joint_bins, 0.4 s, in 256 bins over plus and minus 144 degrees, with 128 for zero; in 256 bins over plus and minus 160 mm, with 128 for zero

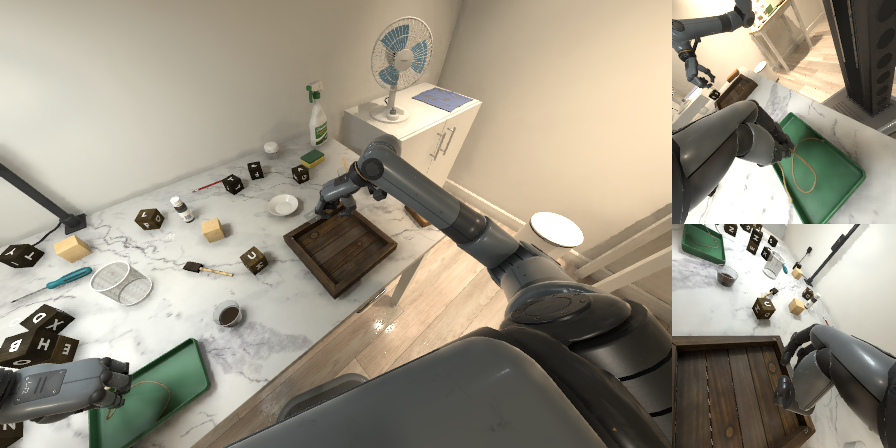R joints 21 49 -17 118 73 -78 -22, 523 -170 126, 0 0 -100, 42 91 0, 7, tips 18 30 108, 25 63 109, 6 44 75, -13 40 67. L joints -41 59 30 138 103 -86 -69, 276 334 92, -2 1 -100, -2 100 1, 0, tips 15 -46 123, 24 -51 125, 6 -49 126, -13 -48 121. Torso joints 592. Base. Head -20 50. Camera 123 -27 593, 61 -22 -76, -34 -94 0

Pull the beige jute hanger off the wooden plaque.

128 128 128 128 128 128 128 19 128 128 128 128 128 128 128 128 128 128 128 128 129 128 119 124 123 132 124 1 128 131 130 128 126 129 128 126 129 128 127 128 128 128 128 128 128 128
